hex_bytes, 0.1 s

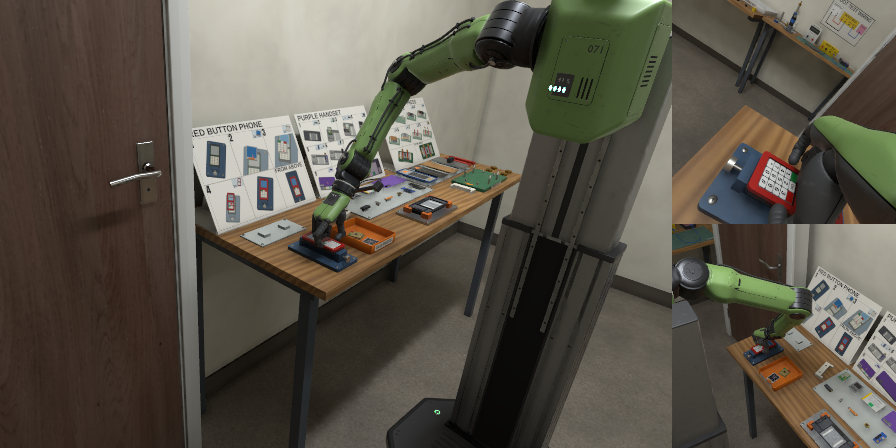R 34 546 1094, 2 100 -6, -64 -4 -77, 31, tips 16 15 108, 16 79 108, 7 43 72, -10 41 63. Base. Camera 584, 4 40 91, 100 -10 0

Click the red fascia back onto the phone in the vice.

8088087DD800800800AC67F48027FF800800800800800800800800800800800800
